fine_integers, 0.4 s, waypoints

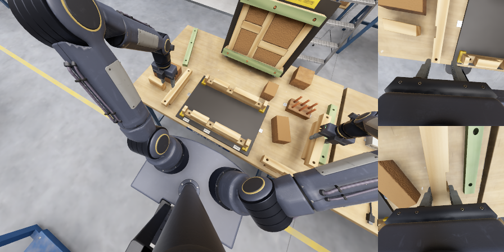R 490 -488 94, 0 0 -100, -10 -100 0, 38. L 382 339 193, 1 0 -100, 0 -100 0, 51. Base. Head 28 69. Camera 23 25 754, 32 17 -93, 46 -89 0
48983,-48781,9446,31336,-1543,-33,3781,38183,33890,19301,31386,-8,96,5090,0,0,0,4805,12002

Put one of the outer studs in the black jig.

48930,-33964,12902,31367,-1475,-13,2782,38217,34037,19243,31377,-8,97,5090,-10,6,-1,4802,12000
